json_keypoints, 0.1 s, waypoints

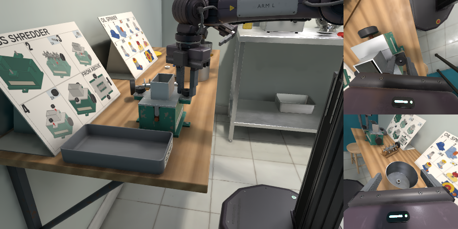R 398 -308 182, 54 74 -41, 84 -42 35, 110. L 387 226 111, 0 0 -100, -94 35 0, 29. Base. Camera 246 871 351, 25 -87 -43, -96 -28 1
{"right": {"points": [333.5, -396.5, 231.1, 344.1, -280.9, 159.4, 452.8, -335.3, 205.5]}, "left": {"points": [387.2, 226.0, 231.2, 364.1, 234.4, 111.2, 409.9, 217.5, 111.1]}, "base": [0.0, 0.0, 0.000]}

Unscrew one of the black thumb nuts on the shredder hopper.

{"right": {"points": [333.4, -395.6, 231.1, 344.1, -280.1, 159.3, 452.7, -334.5, 205.5]}, "left": {"points": [387.4, 225.4, 230.1, 369.3, 220.0, 110.2, 405.2, 230.7, 110.1]}, "base": [-0.3, 0.1, 0.000]}
